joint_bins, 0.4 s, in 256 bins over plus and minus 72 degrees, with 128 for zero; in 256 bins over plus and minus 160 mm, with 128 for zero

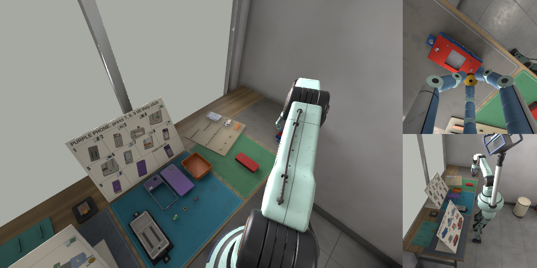R joints 69 69 47 2 62 -165, 220 -652 71, -5 -2 -100, -9 100 -2, 18, tips 0 -15 147, 16 9 147, -15 9 146. Torso joints 315. Base. Camera 27 155 768, 50 -47 -72, -69 -73 0

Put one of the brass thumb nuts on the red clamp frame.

128 129 128 128 128 128 6 128 128 128 128 128 128 128 128 128 128 128 128 128
